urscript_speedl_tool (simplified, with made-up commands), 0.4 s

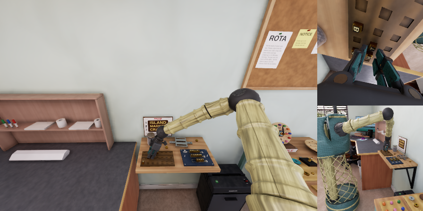R -59 681 588, -37 93 -2, 2 -1 -100, 27. Base. Camera 728, 0 41 91, 100 0 0

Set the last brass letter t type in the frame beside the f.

speedl(in_tool([0.007, 0.001, 0.016, 0.00, 0.00, 0.00]), a=5)
rq_move(194)
set_base([0.000, 0.000, 0.000])
